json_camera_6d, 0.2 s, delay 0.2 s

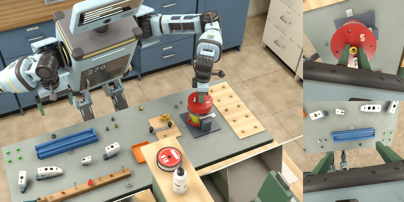R -381 23 1586, 1 71 71, -87 35 -35, 110. L 225 -13 1804, 1 70 71, -4 71 -70, 20. Base. Camera 1424, -2 -70 -71
{"right": {"position": [-0.381, 0.023, 1.586], "rotation": [0.497, 0.610, -0.617, -0.868, 0.355, -0.348], "gripper": 0.110}, "left": {"position": [0.225, -0.013, 1.804], "rotation": [0.999, 0.022, -0.033, -0.039, 0.711, -0.702], "gripper": 0.020}, "base": [0.000, 0.000, 0.000]}

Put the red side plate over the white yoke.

{"right": {"position": [-0.381, 0.023, 1.586], "rotation": [0.497, 0.610, -0.618, -0.868, 0.355, -0.348], "gripper": 0.110}, "left": {"position": [0.226, -0.007, 1.811], "rotation": [0.999, 0.021, -0.033, -0.038, 0.711, -0.702], "gripper": 0.000}, "base": [0.000, 0.000, 0.000]}
